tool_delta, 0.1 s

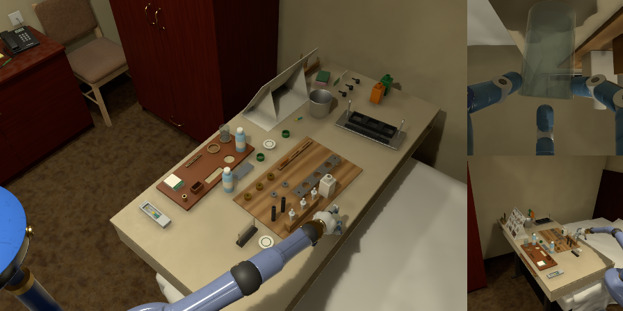R 326 1376 906, 54 53 65, -49 -43 76, 41, tips 0 -34 146, 26 22 145, -15 9 141. Base. Camera 2332, -4 74 67, 100 5 0

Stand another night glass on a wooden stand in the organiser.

R500500500500500500481t500515495i487482494m504498499 B500500500
